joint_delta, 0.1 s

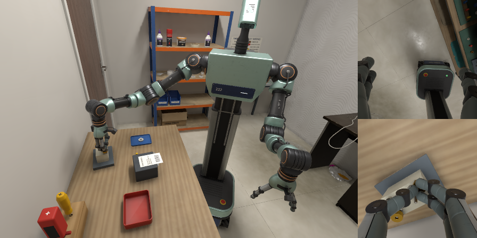R joints 33 44 60 37 -99 -31, 512 -591 102, 1 0 -100, 98 18 1, 0, tips 0 -7 145, 12 6 146, -12 5 146. L joints 29 -1 86 -1 -115 90, 551 231 85, 0 0 -100, 0 -100 0, 126, tips 0 75 145, 12 -74 147, -12 -74 147. Torso joints 752. Base. Camera 1087 -51 724, -83 -21 -52, -28 96 5

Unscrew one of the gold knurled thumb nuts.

R508493479487507192501t500500500i500503501m500507503 L502498498497500500500 B500500500
